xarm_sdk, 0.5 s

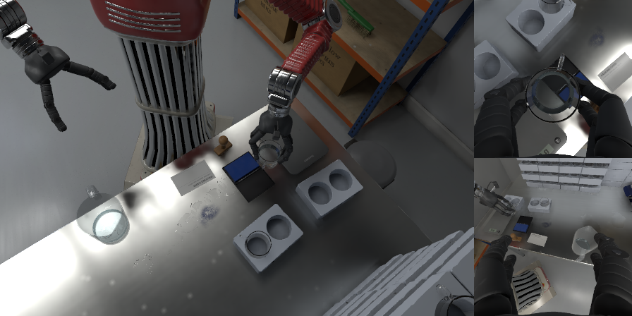R 426 -50 371, 35 66 -66, 86 -50 -5, 126, tips 18 -74 147, 18 74 147, -18 74 147, -18 -74 147. L 352 408 134, 42 -1 -91, 0 -100 1, 53, tips 19 34 146, 18 -35 146, -18 -35 146, -18 35 146. Camera 863 338 1098, -45 -2 -89, -15 99 5
right.set_servo_cartesian([425.5, -49.9, 370.7, -175.7, -48.2, 56.4])
right.set_gripper_position(850)
right.move_thumb(18.4, -73.8, 146.7)
right.move_index(18.4, 73.6, 146.7)
right.move_middle(-18.4, 73.6, 146.7)
right.move_ring(-18.4, -73.6, 146.7)
left.set_servo_cartesian([351.5, 408.0, 134.1, 179.4, -25.1, 0.4])
left.set_gripper_position(356)
left.move_thumb(19.1, 33.5, 145.8)
left.move_index(18.4, -35.3, 146.2)
left.move_middle(-18.4, -34.8, 146.3)
left.move_ring(-18.4, 34.9, 146.1)

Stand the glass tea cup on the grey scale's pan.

right.set_servo_cartesian([425.2, -50.1, 370.8, -175.8, -48.2, 56.5])
left.set_servo_cartesian([254.0, 484.5, 104.2, 180.0, -24.4, 9.7])
left.set_gripper_position(255)
left.move_thumb(18.8, 8.8, 138.8)
left.move_index(18.4, 2.8, 133.2)
left.move_middle(-18.4, 1.6, 133.7)
left.move_ring(-18.4, -1.9, 134.1)
